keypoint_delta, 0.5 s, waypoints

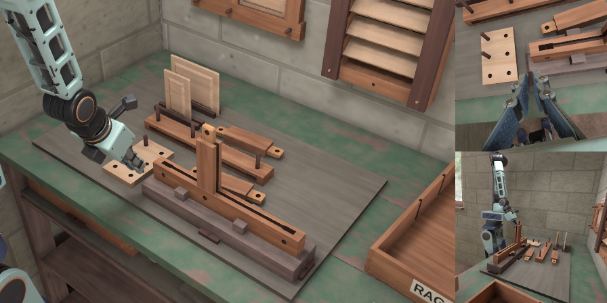R -190 745 884, 25 85 46, 86 3 -51, 9. Base. Camera 878, 1 62 78, 100 -2 0

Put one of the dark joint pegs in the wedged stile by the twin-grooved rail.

R519555378565392572550388582 B500500500
